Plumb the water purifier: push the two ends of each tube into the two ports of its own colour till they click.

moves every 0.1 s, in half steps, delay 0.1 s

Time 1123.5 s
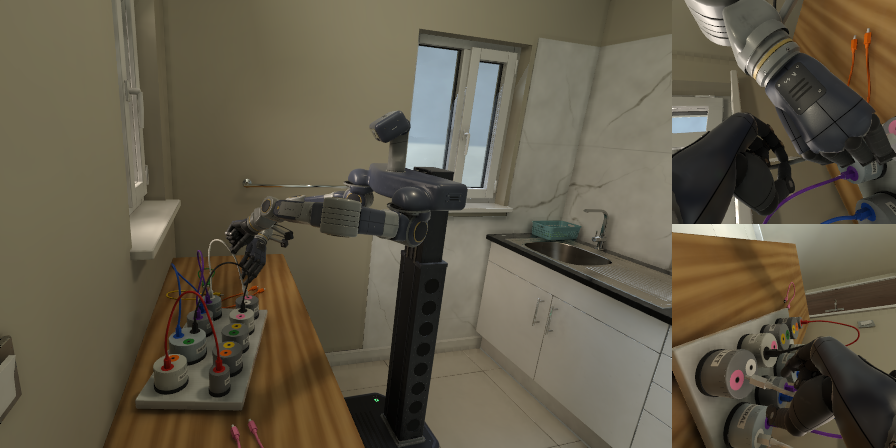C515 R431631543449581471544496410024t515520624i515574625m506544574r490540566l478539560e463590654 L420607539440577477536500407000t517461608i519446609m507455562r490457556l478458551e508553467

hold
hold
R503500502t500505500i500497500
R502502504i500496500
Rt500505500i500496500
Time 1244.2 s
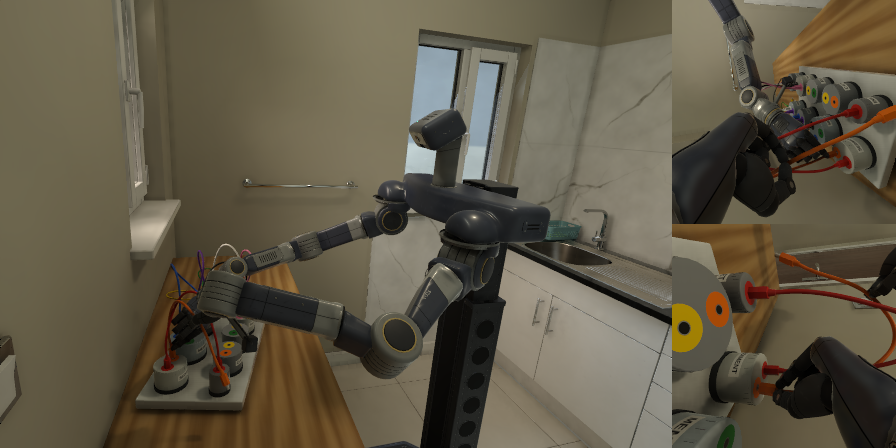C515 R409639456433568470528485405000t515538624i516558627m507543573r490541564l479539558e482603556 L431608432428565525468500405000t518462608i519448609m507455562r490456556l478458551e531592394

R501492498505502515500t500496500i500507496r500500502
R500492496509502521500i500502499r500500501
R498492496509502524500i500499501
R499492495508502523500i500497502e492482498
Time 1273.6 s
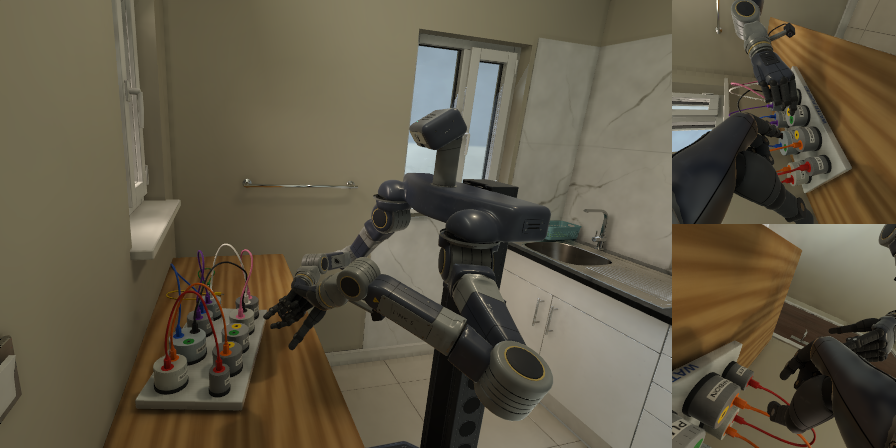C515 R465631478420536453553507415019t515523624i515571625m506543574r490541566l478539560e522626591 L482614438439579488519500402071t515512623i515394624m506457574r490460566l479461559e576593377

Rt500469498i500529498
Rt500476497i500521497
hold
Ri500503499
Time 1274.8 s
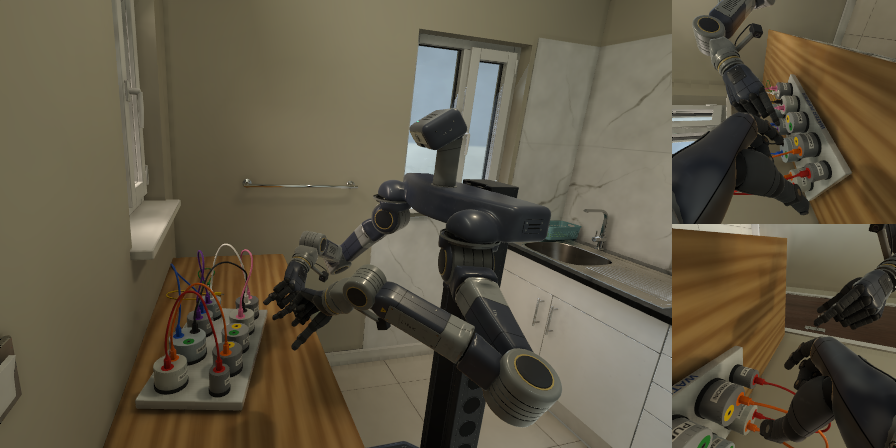C515 R465621478430565470540501408045t515504623i515584620m506543574r490541566l478539560e509624583 L486616438436576494512502401049t515497627i515410625m506457574r490460566l479461559e581597378

R498438496516526449500t501510485i502491492 L528514500500518507500t499498498i500511500
R497438498515526451500t501511490i501489498 L530514501500518507500t499493499i500511500
R497438498515526451500t500511496i501489500 L530516501501518510500t500491500i500505500
R496438500515526451500t501510499i501495500e450422455 L530516501501518510500t500490500i500504500e535524520
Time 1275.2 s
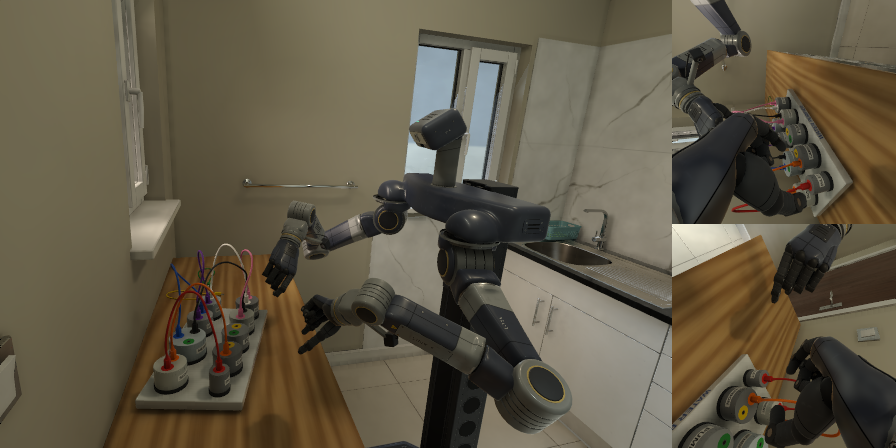C515 R465607478460591493519501402021t517520607i517569608m506543574r490541566l478539560e485603569 L492619438430571504496503400036t515491625i515424626m506457574r490460566l479461559e591606383

R493438505509528452500t500505500i500499500e464434466 L529514503502518508500t500490500
R488442516501534454500t500500499i500497498m500500499r500500499l501500499e480454482 L527514502500518507500t500491499i501514498m500500499r500500499
R479460541497538457500t500496500i500498500m500500501r500499500l501500500e497482510 L529516503500518507500t500500499i500502500m500499500r500500501
R468480567493540459500t500502500e509504533 L530516501499518509500t501494499i501506499r500500501
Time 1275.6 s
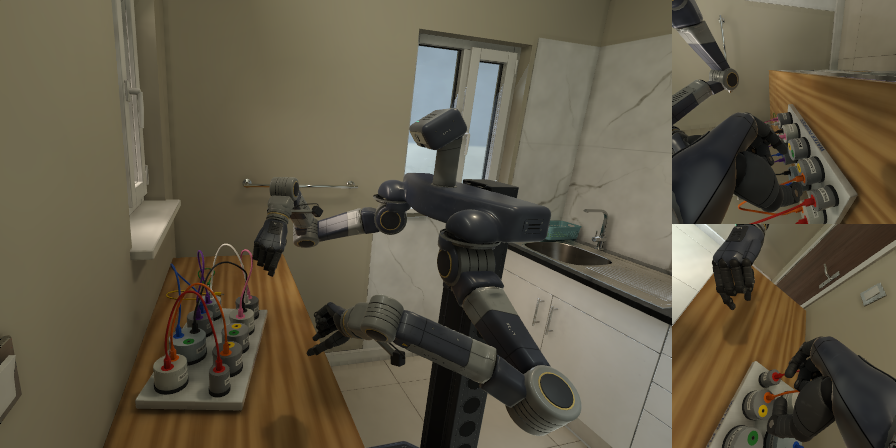C515 R464596480489599500499500400015t517525606i517567607m506543574r490541565l479539559e480593565 L497622439427567514484503401022t515481624i515430625m506457574r490460565l479461559e596609386

R463492585491542463500t501503500m500500501r500500501e518516549 L529516503501518510500t500500501i499494500m500500501r500500501
R461494593491546467500t501504500 L527516502502518508500
R459492596492548474500t500502499i500497499m500500499 L527516502500518507500
R459494599492550482500t500506498i501492497m500500497r500500497l500500498 L528516500500518507500
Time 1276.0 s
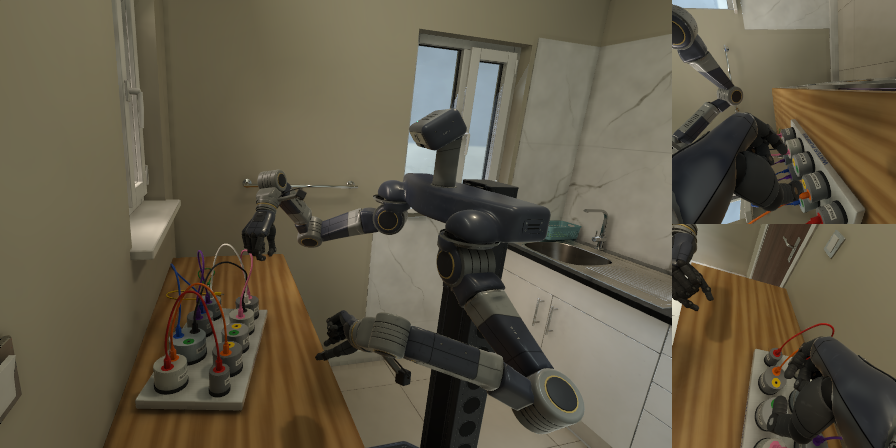C515 R455594501517598491462498408013t517527606i517566608m506543574r490540566l479539560e485597577 L503626439425561526469502405024t515481625i515426625m506457574r490460566l479461559e603615392

R460494602497552489500t500502499i500498499m500500499r500500499l500500499 L528514500500518507500t500500499
R463492601500552496500t500500501i500502501m500500501r500500501l500500501e533502558 L525514501500516507500
R464492599505552503500r500500502l500500501e533492556 L523514500500514507500
R465492597512550507500t500499501r500500501 L519512499500512507500
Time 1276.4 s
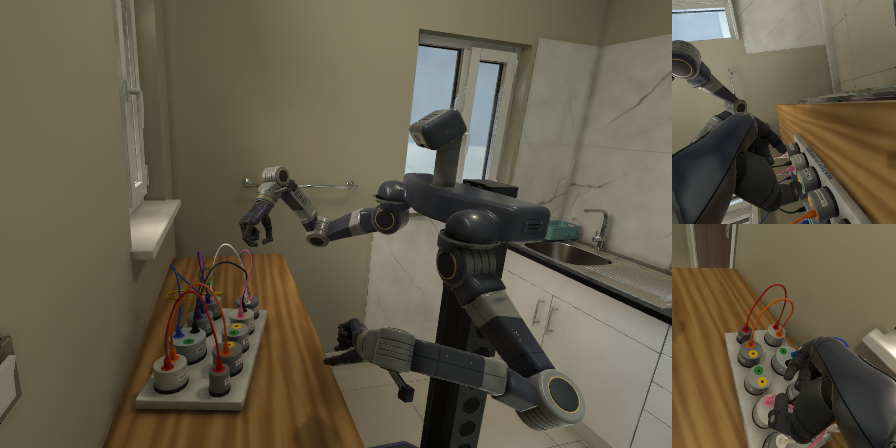C515 R448593520517597483433500426010t517529606i518564607m506543574r490540566l479539559e491598587 L508629439425557534459501409024t515481624i515426625m506457574r490460566l479461559e606617395

R465492593519550511500 L516508500500512504500
R468492588523548516500 L513506501501508503500
R472492576523542516500 L507504500
R478492559518532513500 L504502500500502500500
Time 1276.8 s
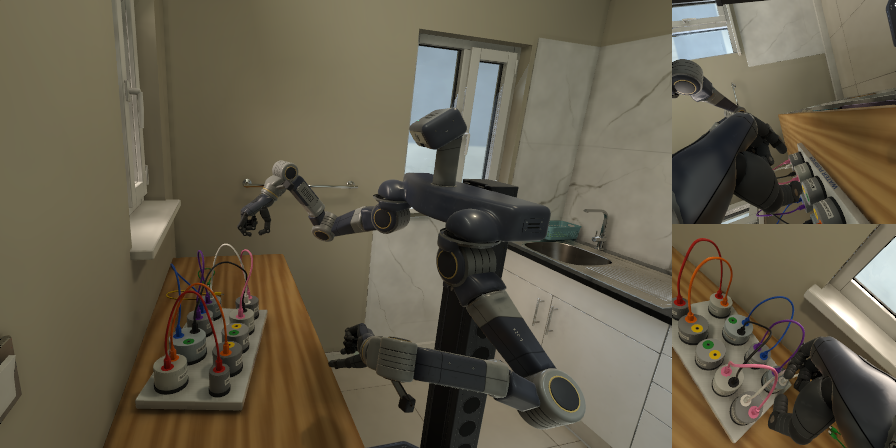C515 R440591540504600493410500456011t517529606i518565608m506543574r490540566l479539560e497595596 L511631440426554540453500412025t515481624i515426625m506457574r490460566l479461559e607618397

R488496532510518506500e507486516
hold
R502498501502500501500
hold
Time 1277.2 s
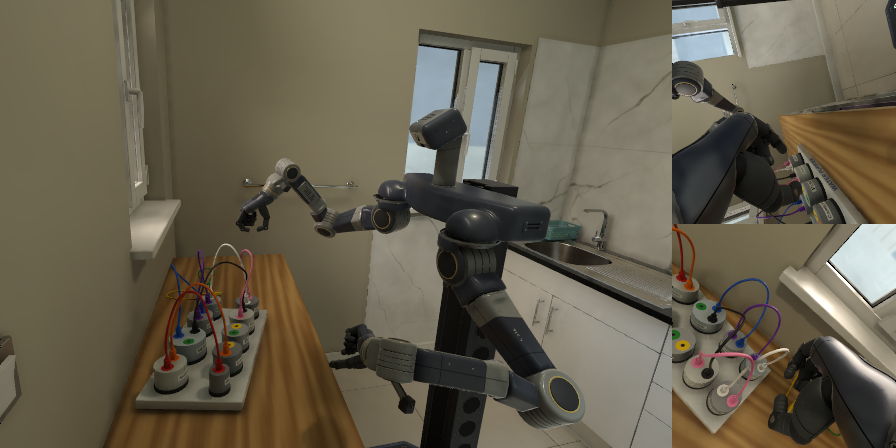C515 R437591546500600499406500466011t517529606i518565608m506543574r490540566l479539560e498593599 L511631440426554540452500412025t515481624i515426625m506457574r490460566l479461559e607618397

L503498499
hold
L501498498
L501500498
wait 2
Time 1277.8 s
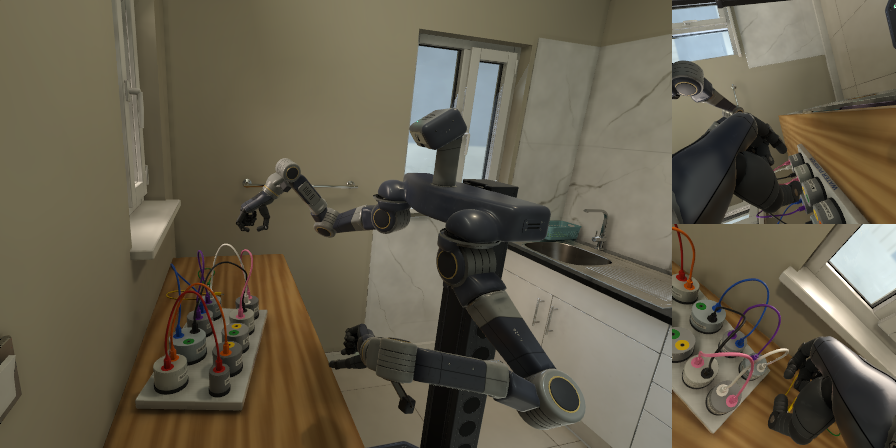C515 R437591546499600500406499466011t517529606i518565608m506543574r490540566l479539560e498592599 L511631439426554540452500412025t515481624i515426625m506457574r490460566l479461559e607618397

hold
B500498500
B500492500
B500484500
B500475501
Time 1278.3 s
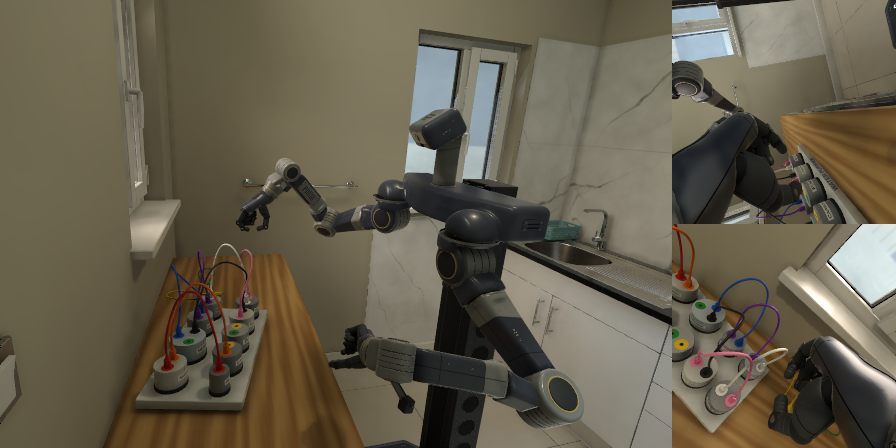C515 R437590547499600500406499466011t517529606i518565608m506543574r490540566l479539560e498592601 L511631440426554541452500412025t515481624i515426625m506457574r490460566l479461559e607618398

B500467501
R499502509 B500459501
B500453501
B500447502
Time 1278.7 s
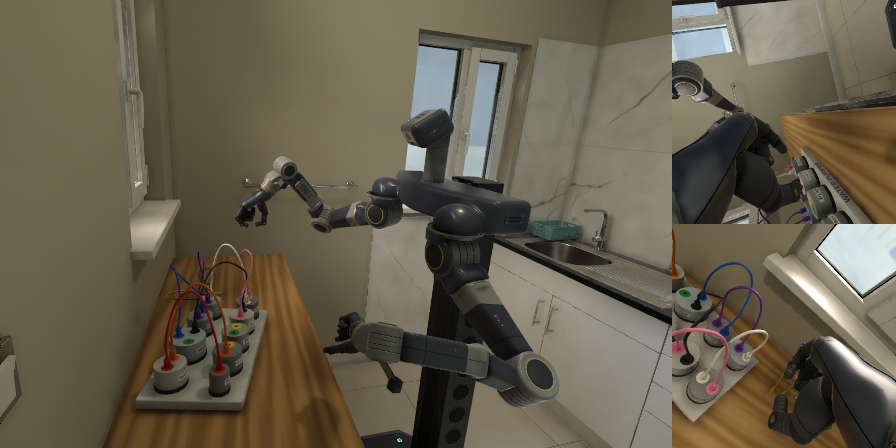C515 R432591562499600500406499466011t517529606i518565608m506543574r490540566l479539560e494593614 L507631456426554540452500412025t515481624i515426625m506457574r490460566l479461559e603618411

B500442502
B500438502
B500436502
B500434502
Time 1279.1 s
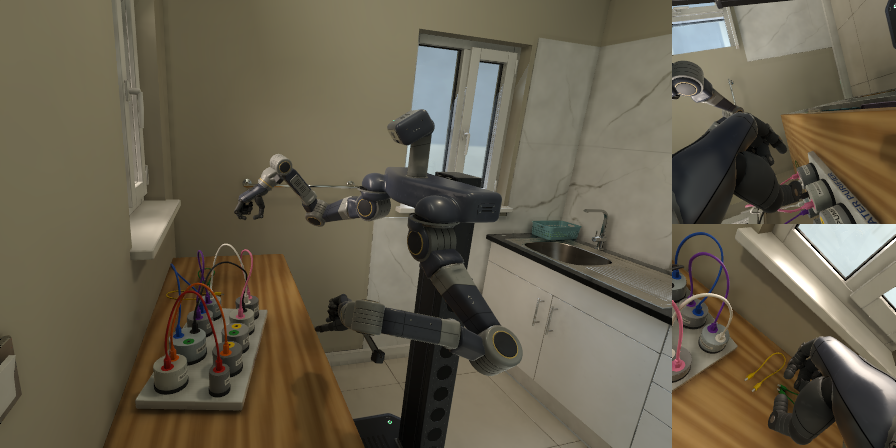C515 R424591590499600500406499465011t517529606i518565608m506543574r490540566l479539560e485592644 L499631483426554540453500412025t515481624i515426625m506457574r490460566l479461559e595618442

B500433502
B500433502
B500434502
B500436502
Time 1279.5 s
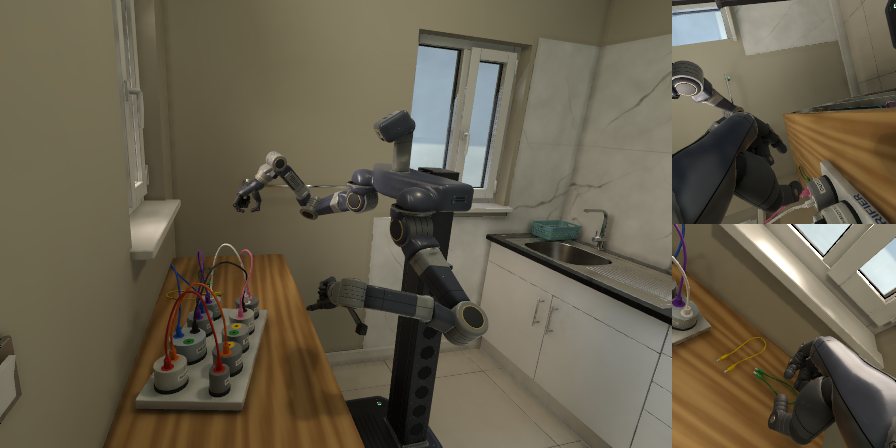C515 R416591614499600500406499465011t517529606i518565608m506543574r490540566l479539560e478592664 L492631508426554539453500412025t515481624i515426625m506457574r490460566l479461559e590618464

B500440502
B500444502
B501450502
B501456501
